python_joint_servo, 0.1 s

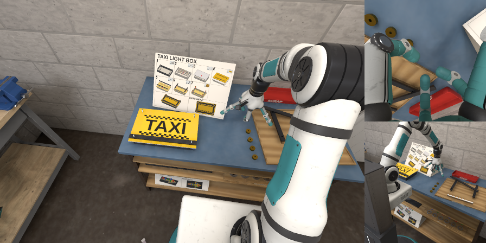R joints 4 31 101 0 48 5, 606 -36 118, 1 0 -100, 99 -16 1, 36, tips 0 -26 132, 113 -36 129, 15 21 132, -15 21 132, -113 -37 129. Torso joints 718. Base. Head 8 53. Camera 16 197 796, 59 8 -80, 14 -99 0
arm.servo_j([0.070, 0.534, 1.760, 0.005, 0.832, 0.092])
arm.gripper.move(0.036)
arm.move_thumb(0.000, -0.026, 0.132)
arm.move_index(0.113, -0.036, 0.129)
arm.move_middle(0.015, 0.021, 0.132)
arm.move_ring(-0.015, 0.021, 0.132)
arm.move_little(-0.113, -0.037, 0.129)
torso.move(0.718)
base.move(0.000, 0.000, 0.000)
head.move(0.140, 0.926)

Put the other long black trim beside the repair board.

arm.servo_j([-0.036, 0.484, 1.842, 0.007, 0.811, 0.171])
arm.gripper.move(0.035)
arm.move_index(0.113, -0.037, 0.129)
head.move(0.138, 0.926)
